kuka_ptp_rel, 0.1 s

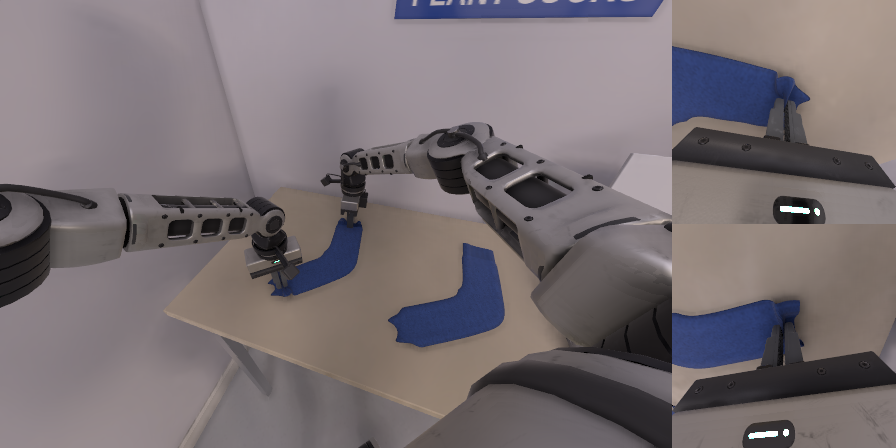R joints 88 28 -123 44 -65 65 -41, 584 -314 864, 1 0 -100, 79 -62 1, 5. L joints 93 -7 -124 66 108 -60 65, 462 -54 864, 1 0 -100, 3 100 0, 4. Torso joints 453. Base. Head -26 41. Camera 114 -36 1334, 68 -33 -66, -43 -90 0

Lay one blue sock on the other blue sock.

R: PTP_REL {A1 1.95, A2 1.01, A3 -0.14, A4 2.32, A5 -0.43, A6 0.80, A7 1.11}
R: GRIP(6.1)
L: PTP_REL {A1 1.71, A2 0.79, A3 0.96, A4 1.73, A5 0.28, A6 -0.93, A7 0.58}
L: GRIP(6.2)
